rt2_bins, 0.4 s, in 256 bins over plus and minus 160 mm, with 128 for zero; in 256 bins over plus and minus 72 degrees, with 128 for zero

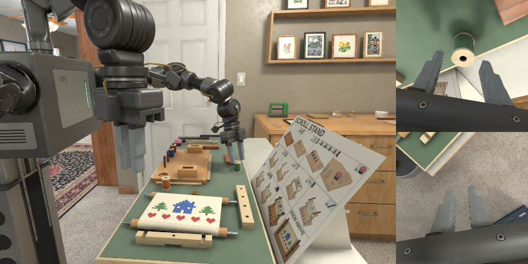R 400 -399 264, -1 0 -100, 79 -61 0, 18. L 697 89 74, 16 -20 -97, 80 60 1, 50. Base. Camera 490 -741 399, 5 97 -24, 100 -6 -1

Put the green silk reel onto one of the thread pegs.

0 128 128 128 128 128 128 214 128 128 104 127 128 129 139 128 128 128
